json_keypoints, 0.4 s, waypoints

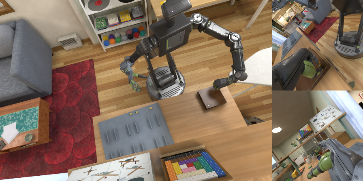R 316 -398 1210, 79 61 -8, 60 -73 32, 96, tips 15 -12 123, 21 106 124, 4 106 125, -13 107 122, -28 104 102. L 515 167 910, 1 -1 -100, 47 88 0, 4, tips 16 -34 124, 15 -62 125, 6 -44 71, -10 -41 63, -21 -39 57. Base. Camera 813 -540 2226, -42 7 -91, 44 89 -14
{"right": {"points": [221.9, -471.5, 1219.6, 281.6, -355.6, 1191.7, 351.2, -440.6, 1229.1], "thumb": [14.9, -12.0, 123.1], "index": [21.1, 105.6, 124.2], "middle": [3.9, 106.3, 125.3], "ring": [-12.5, 106.7, 121.6], "little": [-28.2, 104.4, 102.2]}, "left": {"points": [513.4, 167.4, 1029.5, 520.5, 177.5, 909.5, 509.1, 155.9, 909.5], "thumb": [16.5, -33.6, 124.0], "index": [15.4, -62.1, 125.2], "middle": [6.4, -44.0, 70.8], "ring": [-9.5, -41.0, 63.0], "little": [-21.4, -39.2, 56.9]}, "base": [0.0, 0.0, 0.000]}

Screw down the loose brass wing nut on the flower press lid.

{"right": {"points": [222.7, -473.4, 1218.9, 282.4, -357.5, 1191.0, 352.0, -442.4, 1228.5]}, "left": {"points": [514.0, 164.3, 1038.4, 521.8, 175.6, 918.6, 508.9, 154.6, 918.3], "thumb": [16.5, -33.1, 124.0], "index": [15.2, -63.6, 125.2], "middle": [6.3, -44.0, 71.0], "ring": [-9.6, -41.1, 63.1], "little": [-21.2, -39.1, 57.1]}, "base": [-0.1, -0.1, 0.000]}
